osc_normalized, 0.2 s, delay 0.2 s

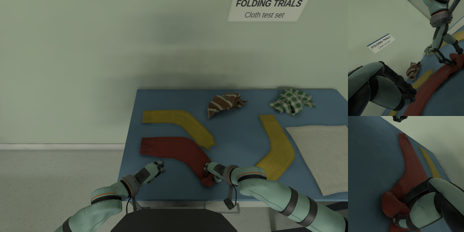R 301 -143 815, 2 1 -100, 78 63 2, 16, tips 13 24 105, 17 53 105, 4 52 105. L 301 42 882, 40 -41 -82, -58 58 -57, 0, tips 11 -34 103, 19 -40 105, 4 -40 105. Base. Head 0 48. Camera 96 0 1444, 63 0 -78, 0 -100 0

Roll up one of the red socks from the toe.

[0.010, 0.009, 0.001, 0.000, 0.000, 0.000, 1.00, 0.000, 0.017, 0.001, 0.000, -0.015, 0.000, 0.000, -0.014, 0.006, 0.000, 0.000, 0.000, 0.000, 0.000, 0.000, 0.99, 0.000, 0.000, 0.000, 0.000, 0.000, 0.000, 0.000, 0.000, 0.000, 0.000, 0.000, 0.000, 0.000, 0.000]
